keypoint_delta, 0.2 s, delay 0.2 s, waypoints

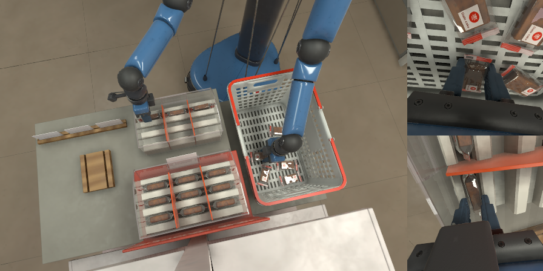R -213 996 352, 4 98 -18, 20 -18 -96, 23. L 263 1189 238, -20 98 -2, 10 0 -99, 35. Base. Camera 1210, 0 96 27, 100 0 0

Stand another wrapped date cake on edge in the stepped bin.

R500499500 L499499501501501503501501494 B500500500
